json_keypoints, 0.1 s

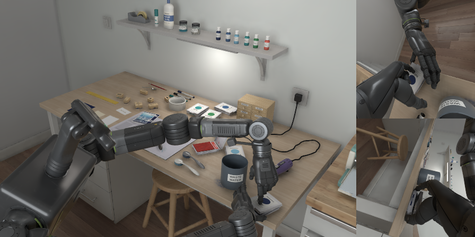R 746 217 15, 59 64 -49, -71 70 6, 87, tips 18 5 125, 23 91 128, 4 124 121, -15 127 113, -35 116 93. L 743 267 61, -9 29 -95, -37 88 31, 59, tips 15 3 124, 15 -97 125, 6 -43 74, -10 -40 66, -21 -39 60. Camera 708 -731 864, -21 85 -48, 97 23 0
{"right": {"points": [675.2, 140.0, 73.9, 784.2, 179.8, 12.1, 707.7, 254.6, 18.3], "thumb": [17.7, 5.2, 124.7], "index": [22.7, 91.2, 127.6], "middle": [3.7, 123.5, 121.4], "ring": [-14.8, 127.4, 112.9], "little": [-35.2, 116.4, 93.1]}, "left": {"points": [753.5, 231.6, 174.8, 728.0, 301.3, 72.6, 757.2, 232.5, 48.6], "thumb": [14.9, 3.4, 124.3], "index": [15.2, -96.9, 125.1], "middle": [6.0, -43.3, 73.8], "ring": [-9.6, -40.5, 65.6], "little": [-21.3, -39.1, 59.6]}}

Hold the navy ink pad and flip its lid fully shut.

{"right": {"points": [675.3, 140.0, 73.6, 778.6, 185.3, 12.2, 713.2, 249.2, 17.6], "thumb": [19.5, 17.7, 124.7], "index": [22.0, 80.0, 128.0], "middle": [3.7, 123.7, 121.4], "ring": [-14.8, 127.6, 112.8], "little": [-35.0, 116.1, 93.9]}, "left": {"points": [751.9, 231.6, 164.5, 726.2, 301.5, 62.5, 755.6, 232.6, 38.3], "thumb": [15.2, 3.7, 124.3], "index": [15.3, -96.9, 125.1], "middle": [6.0, -43.6, 73.2], "ring": [-9.6, -40.5, 65.2], "little": [-21.1, -39.1, 59.7]}}
